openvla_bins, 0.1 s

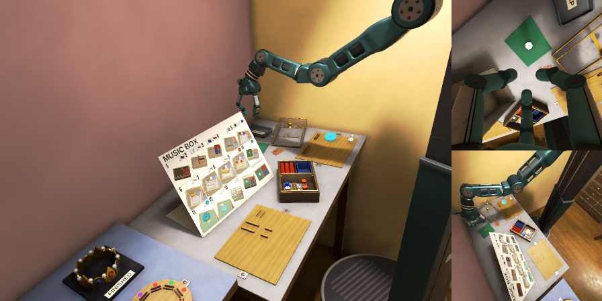R 116 -174 1407, 11 87 48, 99 -7 -11, 34, tips 0 -25 152, 22 13 152, -22 13 152. Base. Camera 734, -10 -87 -48

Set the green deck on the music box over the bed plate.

125 128 128 128 127 128 58 128 128 128 128 128 128 128 128 128 128 128 128
